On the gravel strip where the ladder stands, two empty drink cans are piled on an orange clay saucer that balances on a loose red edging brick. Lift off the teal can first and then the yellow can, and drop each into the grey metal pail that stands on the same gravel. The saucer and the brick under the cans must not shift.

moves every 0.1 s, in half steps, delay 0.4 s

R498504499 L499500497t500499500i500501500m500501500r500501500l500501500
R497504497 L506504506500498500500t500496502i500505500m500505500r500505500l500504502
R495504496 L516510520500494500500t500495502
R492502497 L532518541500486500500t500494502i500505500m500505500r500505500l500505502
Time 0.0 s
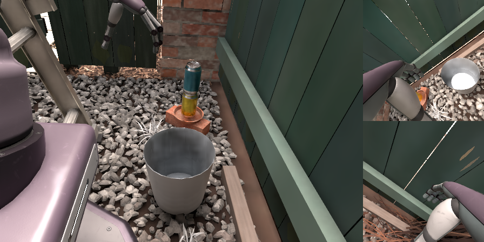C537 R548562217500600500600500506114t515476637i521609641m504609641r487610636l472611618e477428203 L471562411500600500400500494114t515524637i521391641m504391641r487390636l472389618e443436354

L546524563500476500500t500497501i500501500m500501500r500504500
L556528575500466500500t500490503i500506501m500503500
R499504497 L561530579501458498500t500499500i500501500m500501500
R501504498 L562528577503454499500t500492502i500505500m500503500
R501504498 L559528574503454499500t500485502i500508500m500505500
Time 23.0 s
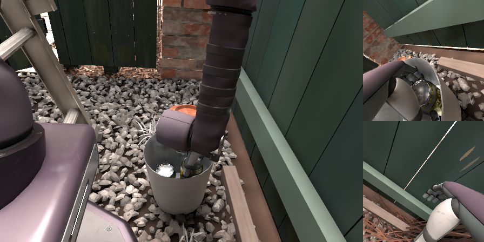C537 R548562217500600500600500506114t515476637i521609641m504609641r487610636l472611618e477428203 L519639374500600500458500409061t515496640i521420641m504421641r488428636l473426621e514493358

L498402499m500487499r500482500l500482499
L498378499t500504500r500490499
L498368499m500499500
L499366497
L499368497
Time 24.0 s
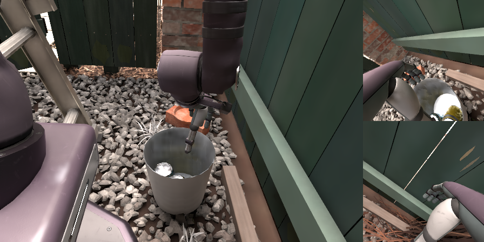C537 R548562217500600500600500506114t515476637i521609641m504609641r487610636l472611618e477428203 L519605374500600500458500409100t515516640i521401640m504400640r488399636l472397620e501459350

L498486499
hold
hold
hold
hold
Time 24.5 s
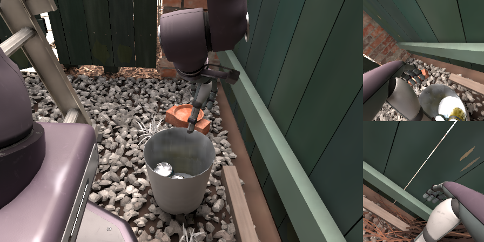C537 R548562217500600500600500506114t515476637i521609641m504609641r487610636l472611618e477428203 L519589374500600500458500409100t515516640i521401640m504400640r488399636l472397620e487445346

hold
hold
hold
hold
hold
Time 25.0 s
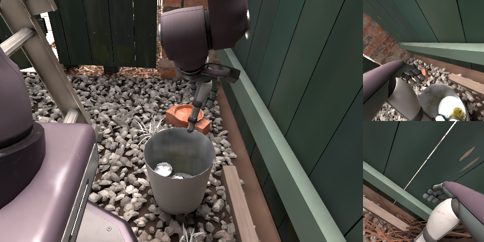C537 R548562217500600500600500506114t515476637i521609641m504609641r487610636l472611618e477428203 L519589374500600500458500409100t515516640i521401640m504400640r488399636l472397620e487444346

hold
hold
hold
hold
hold
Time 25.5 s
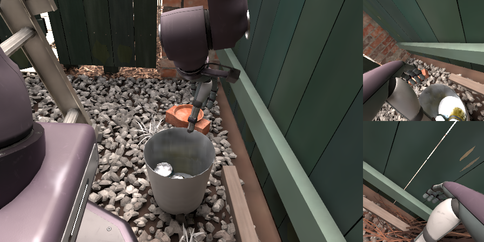C537 R548562217500600500600500506114t515476637i521609641m504609641r487610636l472611618e477428203 L519589374500600500458500409100t515516640i521401640m504400640r488399636l472397620e487444346

done
